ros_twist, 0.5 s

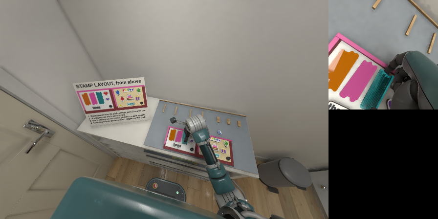R 415 -47 49, -34 1 -94, 94 -4 -34, 44, tips 15 7 120, 15 88 122, 7 43 75, -10 40 66, -22 39 60. Base. Head 14 54. Camera 123 15 697, 57 14 -81, 24 -97 0

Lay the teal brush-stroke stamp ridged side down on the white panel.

twist: {linear: {x: 0.034, y: -0.002, z: 0.012}, angular: {x: 0.00, y: 0.00, z: 0.00}}
gripper: {position: 0.045}
thumb: {thumb_x: 0.000, thumb_y: 0.000, thumb_z: 0.000}
index: {index_x: 0.000, index_y: 0.000, index_z: 0.000}
middle: {middle_x: 0.000, middle_y: 0.000, middle_z: 0.000}
ring: {ring_x: 0.000, ring_y: 0.000, ring_z: 0.000}
little: {little_x: 0.000, little_y: 0.000, little_z: 0.000}
cmd_vel: {linear: {x: 0.000, y: 0.000}, angular: {z: 0.000}}
head: {pan: 0.00, tilt: 0.00}
